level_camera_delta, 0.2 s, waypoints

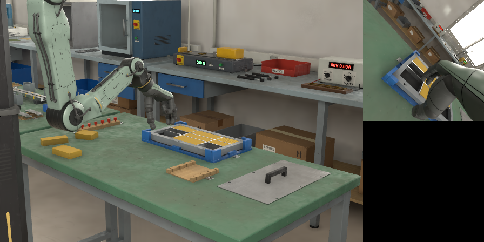R -75 528 1972, 15 98 -13, 69 -1 73, 75, tips 20 9 149, 31 103 150, 8 103 150, -13 48 79. Base. Camera 624, 0 26 97, 100 0 0

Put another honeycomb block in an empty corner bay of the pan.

R440500500497498498500t500501500i500500500m500500500r500500501 B500500500
